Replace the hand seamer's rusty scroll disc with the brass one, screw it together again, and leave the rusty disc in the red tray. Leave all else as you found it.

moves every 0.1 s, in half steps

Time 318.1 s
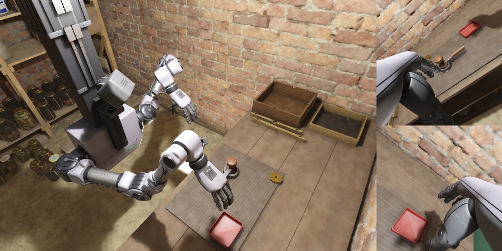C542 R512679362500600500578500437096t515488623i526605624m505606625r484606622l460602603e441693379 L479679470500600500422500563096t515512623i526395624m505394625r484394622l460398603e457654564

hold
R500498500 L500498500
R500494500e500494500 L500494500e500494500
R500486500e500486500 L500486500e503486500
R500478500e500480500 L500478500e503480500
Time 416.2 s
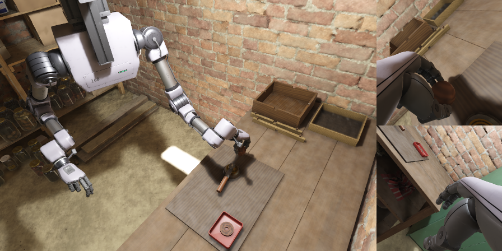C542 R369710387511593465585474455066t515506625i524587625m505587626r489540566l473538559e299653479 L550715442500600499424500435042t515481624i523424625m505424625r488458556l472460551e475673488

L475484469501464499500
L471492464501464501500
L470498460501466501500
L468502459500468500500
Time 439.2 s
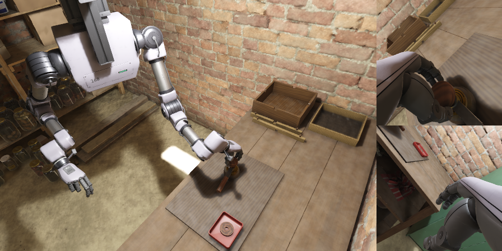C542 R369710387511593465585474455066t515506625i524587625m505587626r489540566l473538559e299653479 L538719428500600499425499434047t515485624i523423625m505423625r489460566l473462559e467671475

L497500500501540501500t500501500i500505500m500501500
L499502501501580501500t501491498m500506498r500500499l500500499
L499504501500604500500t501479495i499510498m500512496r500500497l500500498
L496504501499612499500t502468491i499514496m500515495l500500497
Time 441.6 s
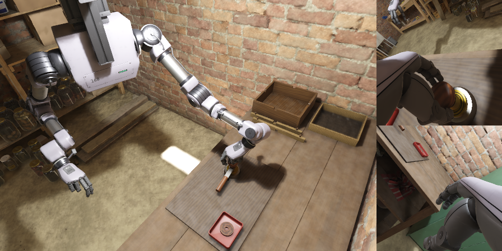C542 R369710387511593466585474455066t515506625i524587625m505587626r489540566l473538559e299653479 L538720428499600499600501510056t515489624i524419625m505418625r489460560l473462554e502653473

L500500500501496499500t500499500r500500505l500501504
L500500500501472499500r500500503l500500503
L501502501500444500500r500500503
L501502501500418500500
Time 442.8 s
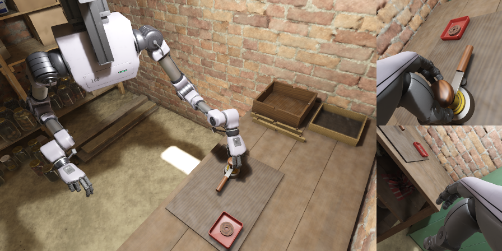C542 R369710388510593466585474455066t515506625i524587625m505587626r489540566l473538559e299653479 L538720428499600501465499594056t515489624i524418625m505418625r489460566l473462560e481672514

L500498497500386497500
L501500499501388499500
L502500496501388499500
L502498496503388497500
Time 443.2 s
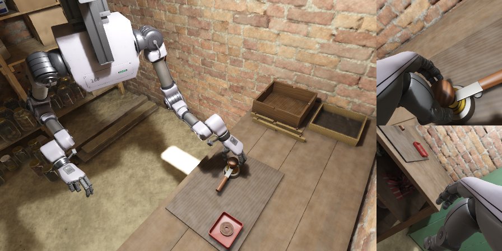C542 R369710387510593465585474455066t515506625i524587625m505587626r489540566l473538559e299653480 L538720428498600499407498537056t515489624i524418625m505418625r489460566l473462560e465677500

L501498499503388497500
L501498499503388497500
L501498499503386497500
L501498499501386499500
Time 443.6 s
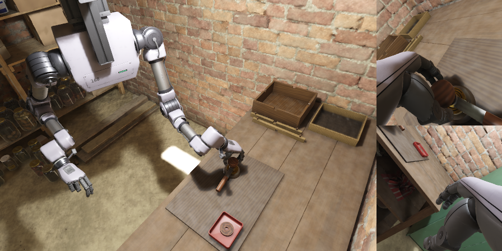C542 R369710387510593465585474455066t515506625i524587625m505587626r489540566l473538559e299653480 L538720428499600499411499455056t515489624i524418625m505418625r489460566l473462560e464673480

L501498499503392500500t500498500i500502500m500502500
L503496500503408500500t500495500i500505500m500505500
L503496500503434500500t500491500i499508500m500508500
L500498503503486500500t500489500i499510500m500507500
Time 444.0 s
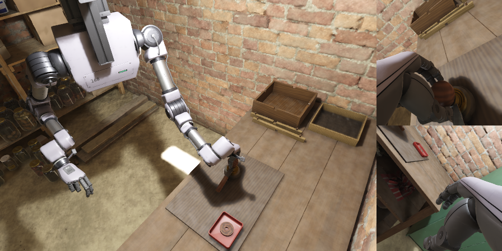C542 R369710387511593465585474455066t515506625i524587625m505587626r489540566l473538559e299653479 L539719428500600499458499409047t515484624i523422625m505422625r489460566l473462560e474665465

L497500500501542501500t500501500i500501500m500499500
L497502500499582501500t501490498i500504499m500505498r500500499l500500499
L497504500500602500500t501478495i499509498m500511497r500500497l500500497
L497504500500610500500t502468491i499515497m500516495
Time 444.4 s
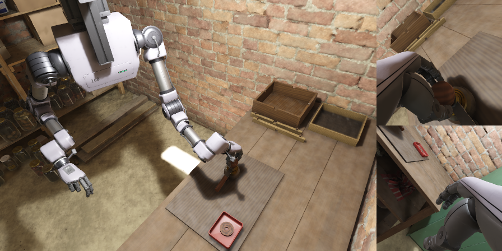C542 R369710387511593466585474455066t515506625i524587625m505587626r489540566l473538559e299653479 L539719428499600500420499440043t516482624i523424625m505424625r489460565l473462559e467671476

L499502501500614500500t502470492r500500497
L499504501499612499500t502469491i499516496m500517495r500500497l500500498
L499504501499614499500i499516497l500500498
L500504503499616499500r500500497l500500498
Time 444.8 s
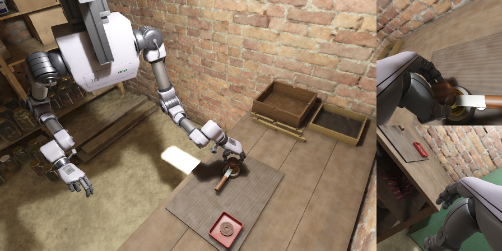C542 R369710387511593466585474455066t515506625i524587625m505587626r489540566l473538559e299653479 L538719427499600500402499520042t515482624i523425625m505424625r489460561l473462556e463677495

L500504503497612500500i499515497r500499497l500500498
L500504503497614500500
L500504503499612499500m500515496r500499497l500499498
L500504503500612500500
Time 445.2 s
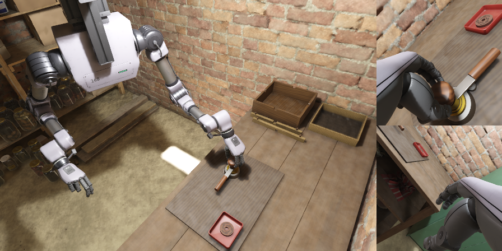C542 R369710388511593466585474455066t515506625i524587625m505587626r489540566l473538559e299653479 L538720428500600501448499586042t515482624i523426625m505425625r488459558l473462553e476674512

L500504503499614501500
L501504501499614501500r500499499l500499499
L501506501499612501500
L501504501499614501500
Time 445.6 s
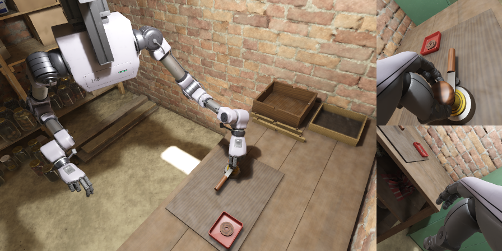C542 R369710388511593466585474455066t515506625i524587625m505587626r489540566l473538559e299653479 L538720428500600501529499596042t515482624i523426625m505425625r488458556l472461552e494666509

L501504501499614501500t501476494i499511498m500512497l500499499
L503506500499614501500t500492499i500504499m500504499l500500499
L501504499500612503500t500501500i500499500m500499500l500501500
L499504499501594501500l500501501
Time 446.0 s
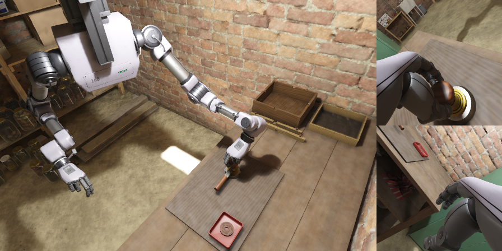C542 R369710387511593465585474455066t515506625i524587625m505587626r489540566l473538559e299653480 L539720428500600500585500552043t516482624i523424625m505424625r488458556l472460551e501658485

L497502500501574501500t499501500
L497500503501542501500i500499500m500499500
L499500499500516500500t499501500i500497500m500497500
Lt500505500i501494500m500494500r500501503l500500502
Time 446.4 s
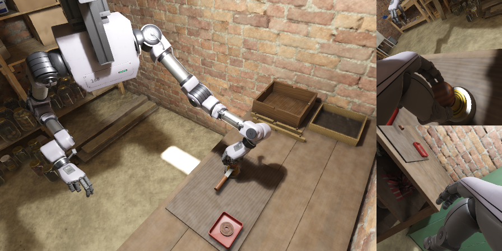C542 R369710387511593465585474455066t515506625i524587625m505587626r489540566l473538559e299653479 L539720428499600500599501510049t515486624i523423625m505422625r488458556l473461552e502652473

Li500496500r500502506l500501504
L500500500500496500500t500503500m500498500r500503507l500501505
L500500500500474500500t500499500r500501506l500501505
L501500501501448499500r500500504
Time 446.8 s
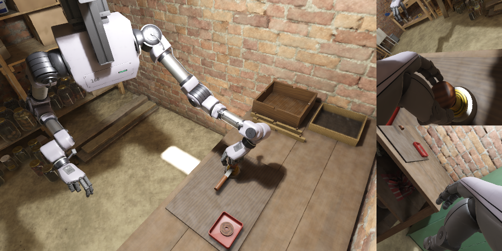C542 R369710387511593465585474455066t515506625i524587625m505587626r489540566l473538559e299653479 L539720428500600500598500518057t515490624i524419625m505418625r489460563l473462557e502654475

L500502503500424500500l500500502
L500500500500406500500r500500502
L499500501500398500500r500500501
L499500499499396501500
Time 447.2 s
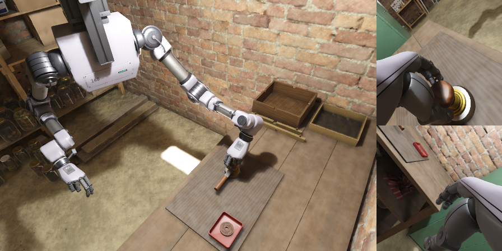C542 R369710387511593466585474455066t515506625i524587625m505587626r489540566l473538559e299653479 L539720428500600501567499574055t515489624i524419625m505418625r489460566l473462559e499662497

L499500499497396500500
L499498499497398500500
L499498499497396500500
L499500499499396499500
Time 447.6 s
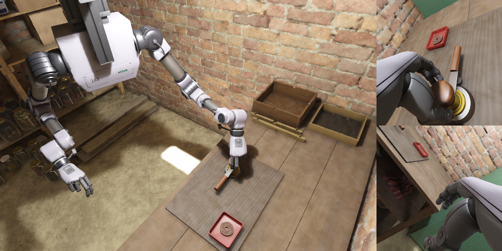C542 R369710388511593466585474455066t515506625i524587625m505587626r489540566l473538559e299653479 L539720428499600501506499600055t515489624i524419625m505418625r489460566l473462559e488669513

L499500499499398499500
L500500497499398499500
L501498499500398497500
L501500499501396499500
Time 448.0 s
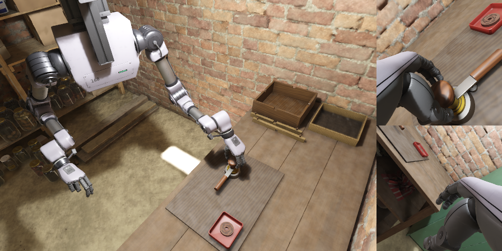C542 R369710387510593465585474455066t515506625i524587625m505587626r489540566l473538559e299653479 L539720428498600500428499569055t515489624i524419625m505418625r489460566l473462559e471676508

L501500499501394499500
L500498497503396497500
L500498497503398497500
L500498497501396499500
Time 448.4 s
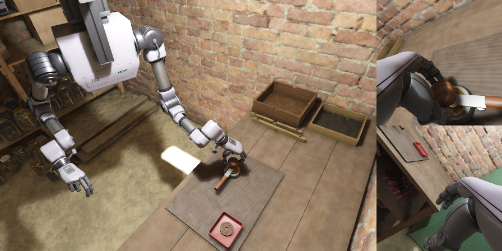C542 R369710387510593465585474455066t515506625i524587625m505587626r489540566l473538559e299653480 L539720428499600499400499498055t515489624i524419625m505418625r489460566l473462559e463676491

L501498499501396499500
L501498499503398500500t500498500i500502500m500501500
L501498499503412500500t500495500i500505500m500505500
L501498501503436500500t500491500i499508500m500508500
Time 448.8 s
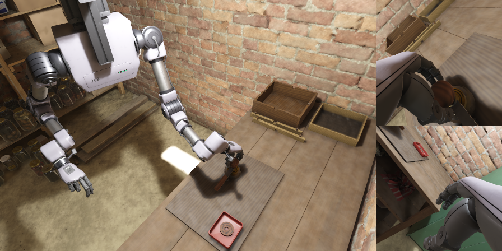C542 R369710387510593465585474455066t515506625i524587625m505587626r489540566l473538559e299653479 L539720427499600499422499438054t515488624i524420625m505419625r489460566l473462559e468670474

L499500501503488500500t500489500i499510500m500510500
L500500500503540500500t500499500i500501500m500501500
L497502500500576500500t501487498i500505499m500504498r500500498l500500499
L497504500499596501500t502475494i499510497m500510496r500500497l500500497
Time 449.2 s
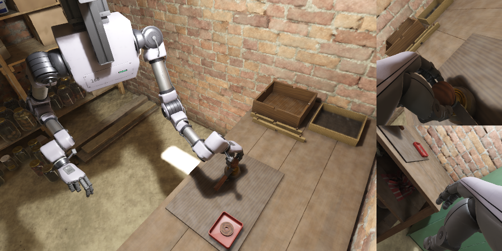C542 R369710387511593466585474455066t515506625i524587625m505587626r489540566l473538559e299653479 L539719427499600500420500440045t515484625i523424626m505423626r489460566l473462559e466672477

L497504503500606500500t502470492i499514497m500514496
L499504501499604499500i499514497r500500497
L500504503499606499500t502470491i499517497m500516496r500500497l500500498
L500504503499608499500l500500498
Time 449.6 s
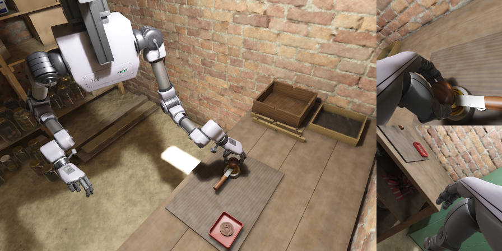C542 R369710387511593466585474455066t515506625i524587625m505587626r489540566l473538559e299653479 L539720427499600500403499522042t515481624i523425625m505424625r489460562l473462556e463677496

L500504503500604500500t502469491r500500497l500500498
L500504503499604501500i499515497l500499498
L500506503499606501500
L500506503499604501500r500499498l500499498
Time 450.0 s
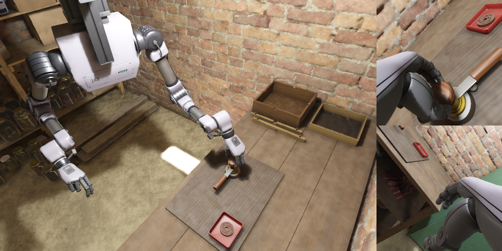C542 R369710388511593466585474455066t515506625i524587625m505587626r489540566l473538559e299653479 L539720427500600501446499584042t515482624i523426625m505425625r489460559l473462553e476674511

L500504503499606501500
L503506503499608501500
L501506501499606501500r500499499l500499499
L501504501499604501500
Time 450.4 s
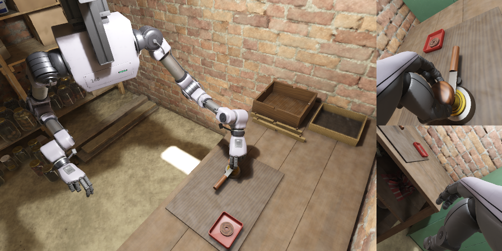C542 R369710388511593466585474455066t515506625i524587625m505587626r489540566l473538559e299653479 L539720428500600501523499597042t515482624i523426625m505425625r488459557l473461552e493667510

L501506501499604501500
L503504500499602501500r500499499l500499499
L501504499500586503500
L499504499500568503500
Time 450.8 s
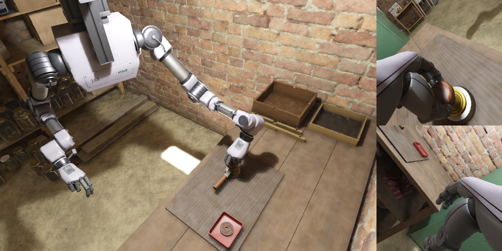C542 R369710388511593465585474455066t515506625i524587625m505587626r489540566l473538559e299653479 L539720428500600500581500558042t516482624i523425625m505424625r488457556l472460551e501660491

L499504499500540500500
hold
hold
hold
Lt500476494i499512498m500511497
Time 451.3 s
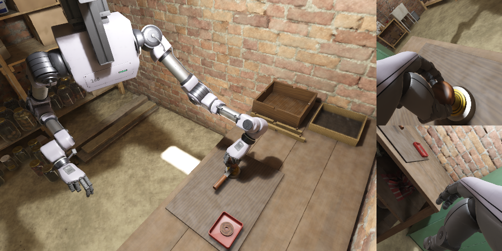C542 R369710388511593466585474455066t515506625i524587625m505587626r489540566l473538559e299653479 L539720428500600500590500544043t516482624i523425625m505424625r488457556l472459551e501658485

Lt500492499i500504499m500504499
Lt500501500i500499500m500499500
hold
Li500499500m500499500
Lt500499500i500499500m500499500
Lt500501500i500497500m500497500
Lt500502500i500496500m500496500
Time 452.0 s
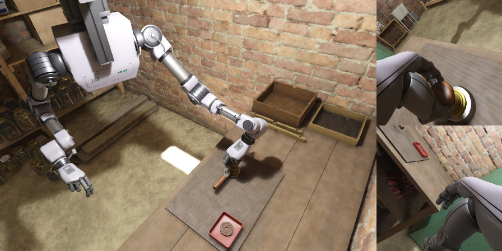C542 R369710387511593466585474455066t515506625i524587625m505587626r489540566l473538559e299653479 L539720428500600500590500544048t516485624i523423625m505422625r488457556l472459551e501658485

L499498499t500503500i500497500m500497500
L500488500t499506499i500495500m500495500r500502504l500502503
L501474501t499508500i501493500m500492500r500501505l500501504
L500458503496496498500t499509500i501490500m500490500r500501505l500501504
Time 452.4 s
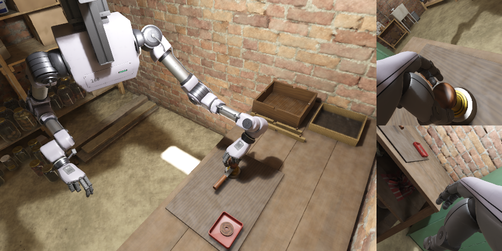C542 R369710387511593466585474455066t515506625i524587625m505587626r489540566l473538559e299653479 L539717428500600500590500544060t515491624i524417625m505416625r488459559l473461553e502658486

L495450507492490494500t500509500i501489500m500489500r500501506l500501505
L494454514488484489500t500507500r500501505
L491458516484478488500m500497500r500501504l500501504
L488464516481476488500
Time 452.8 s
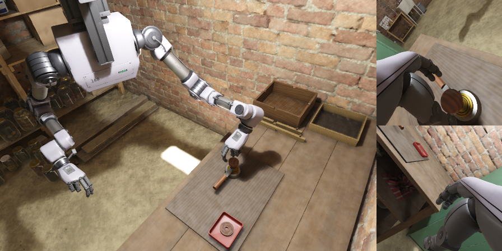C542 R369710387511593466585474455066t515506625i524587625m505587626r489540566l473538559e299653479 L538707430508599492584498554080t515501624i525406625m505405625r489460565l473462558e502661502

L488466516480476486500
L488470516480476486500
L488468516478476487500
L488470516481476488500
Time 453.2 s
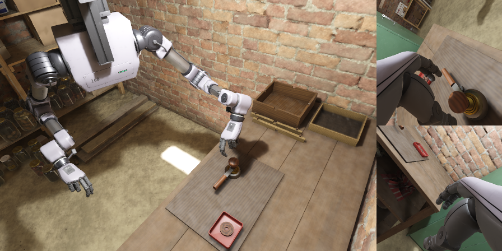C542 R369710387511593466585474455066t515506625i524587625m505587626r489540566l473538559e299653479 L536700433521596480573499569080t515501624i525406625m505405625r489460566l473462559e502658525

L489472512482480489500
L491480508486486491500
L495488507492490494500
hold
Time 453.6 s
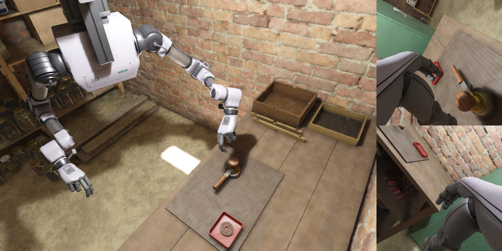C542 R369710387511593466585474455066t515506625i524587625m505587626r489540566l473538559e299653479 L534695435530592474564501577080t515501624i525406625m505405625r489460566l473462559e503652538

hold
hold
hold
hold
L499500499499500499500
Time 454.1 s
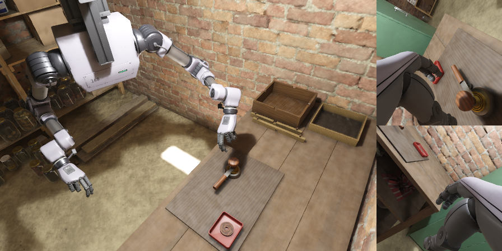C542 R369710387511593466585474455066t515506625i524587625m505587626r489540566l473538559e299653479 L534695435531591473564501577080t515501624i525406625m505405625r489460566l473462559e503652538

hold
L500500500
hold
hold
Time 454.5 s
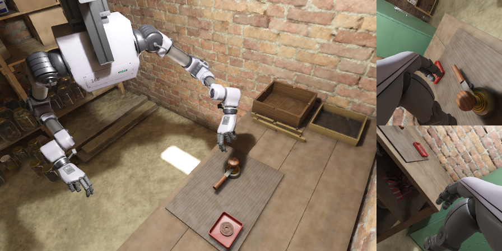C542 R369710387511593466585474455066t515506625i524587625m505587626r489540566l473538559e299653479 L534695435531591473564501577080t515501624i525406625m505405625r489460566l473462559e503652538

hold
hold
hold
hold
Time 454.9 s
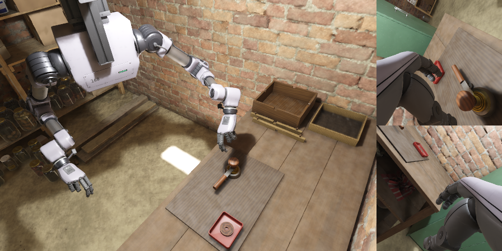C542 R369710387511593466585474455066t515506625i524587625m505587626r489540566l473538559e299653479 L534695435531591473564501577080t515501624i525406625m505405625r489460566l473462559e503652538

done
